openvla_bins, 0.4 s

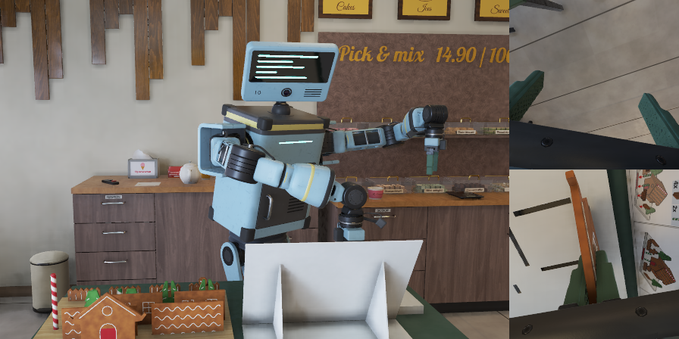R 269 278 1352, 0 99 12, 9 12 -99, 7. L 668 1 1795, -1 99 12, 48 -10 87, 110. Base. Camera 1367, 0 -99 -12

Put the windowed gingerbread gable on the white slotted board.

133 130 129 128 128 128 17 128 128 128 128 128 128 255 128 128 128
